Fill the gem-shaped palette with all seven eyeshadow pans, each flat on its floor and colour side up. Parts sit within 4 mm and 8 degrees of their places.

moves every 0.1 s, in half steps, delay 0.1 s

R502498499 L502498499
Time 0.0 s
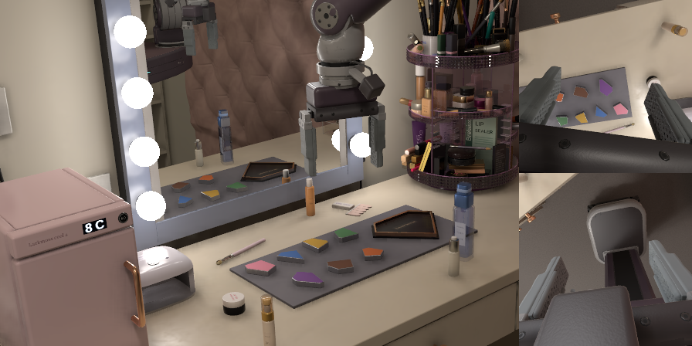C519 R627596551501600500597499523094e674504513 L526598527500600500403500477094e576507492

B502502495
B508506482
L502498499 B516511465
B523516449
B528519438
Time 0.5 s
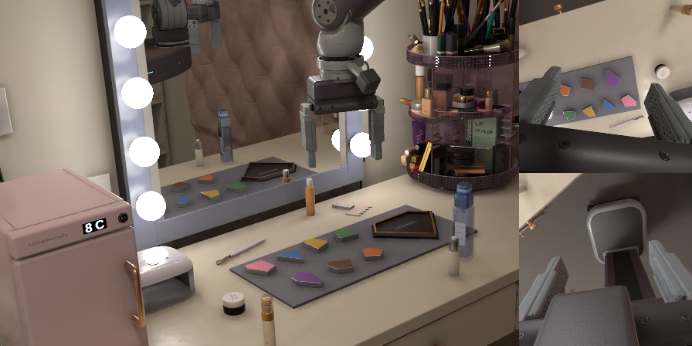C519 R630595557500600500599500514094e673504516 L527598542500600500401500486094e573507504

B531521432
B532521431
B529520437
B523516448
B516511463
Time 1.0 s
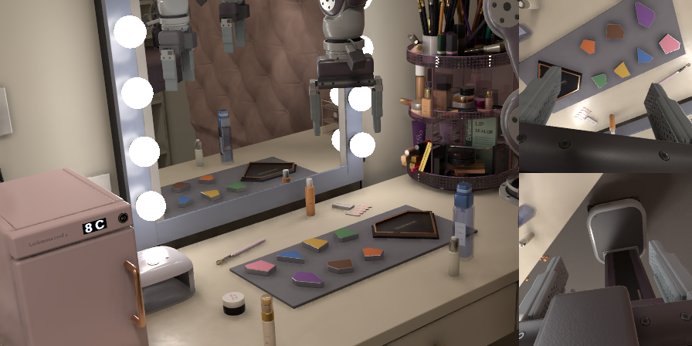C519 R638596576501600499599499489094e671504524 L535598587500600499401501510094e571507535

B508505481
hold
hold
hold
hold
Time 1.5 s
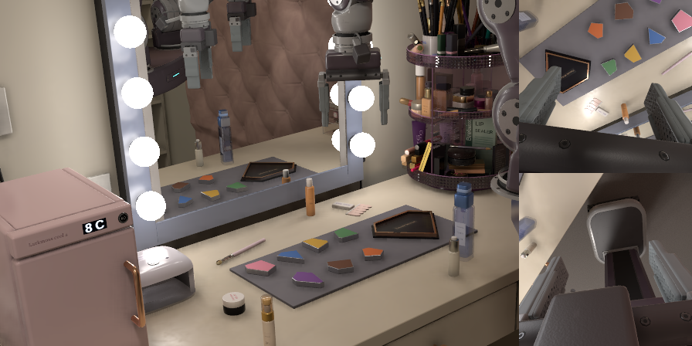C519 R640595576500600500599500488094e671504524 L537598589500600500401500512094e571507539

hold
hold
hold
hold
hold
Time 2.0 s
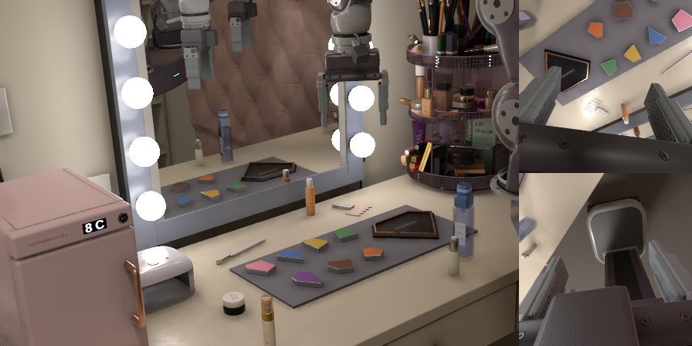C519 R640596576500600500599499488094e671504525 L537598589500600500401500512094e571507540

hold
L498518492500498500462
L494538485500492500500
L489562476500480500500
L485578469500466500500
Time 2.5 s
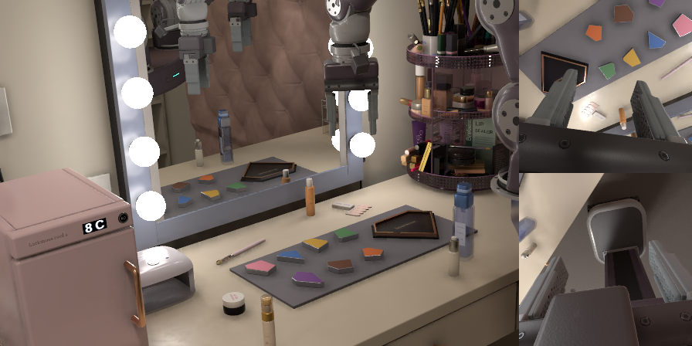C519 R640596577500600500599499488094e671504525 L535606587501600500400501505056e569509541

L484592463501450502500
L483598461501438502500
L483600461501430502500
L482602464501428502500
L482604469501434502500
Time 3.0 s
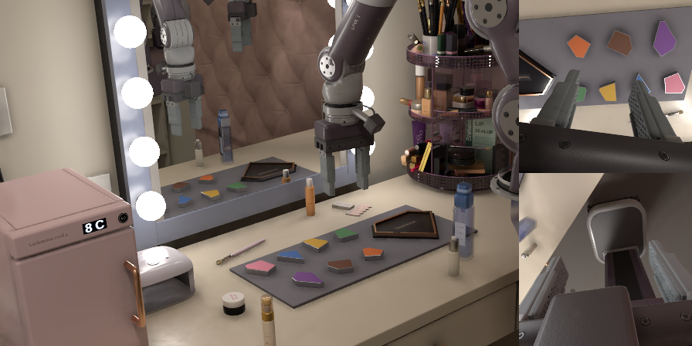C519 R640596577500600500599500488094e671504525 L530632578501600500412500452056e559519546

L485602474501442502500
L492588482501458502500
L496570489501476502500
L499546494501490502500
L501526497501496502500
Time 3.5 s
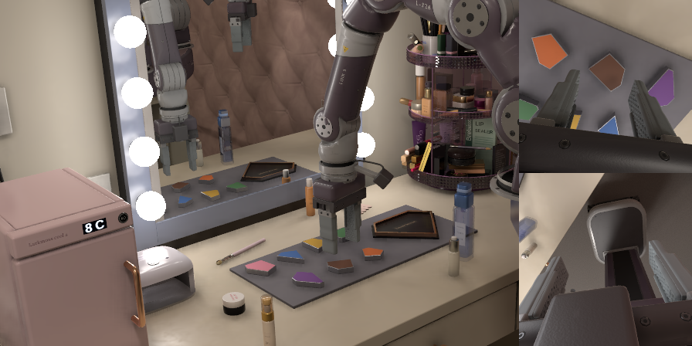C519 R640596577500600500599499488094e671504525 L528653574500600500432500427056e549533552

L501512497
hold
L502498499
hold
hold
hold
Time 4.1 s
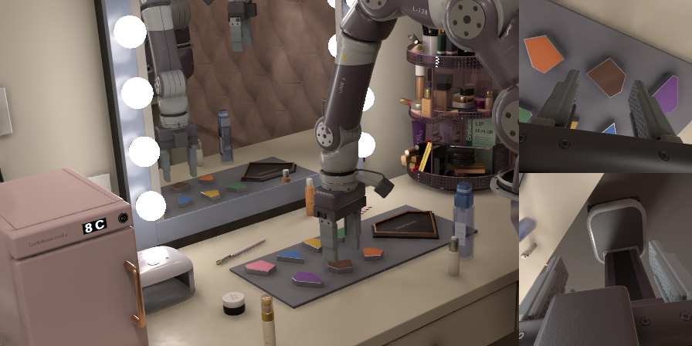C519 R640596577501600500599499488094e671504525 L528655574500600500432500426056e549534552

hold
hold
L503496496
L503494496
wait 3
L502512499501500497500
L502524499
